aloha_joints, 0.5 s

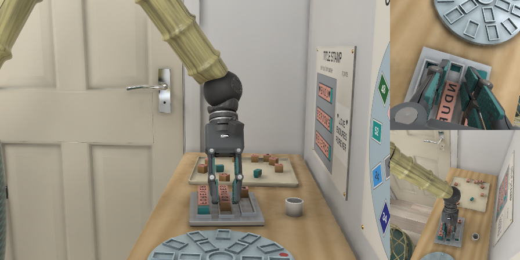R joints 154 -8 1 117 -21 -53 136, 601 -257 850, -20 -40 -89, -89 46 0, 30. Torso joints 418. Camera 147 -1005 1150, 45 87 -18, 89 -46 -1
[2.696, -0.132, 0.025, 2.038, -0.361, -0.929, 2.375, 0.27, 0.418]

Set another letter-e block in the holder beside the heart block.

[2.726, -0.115, 0.032, 2.016, -0.352, -0.984, 2.333, 0.27, 0.418]
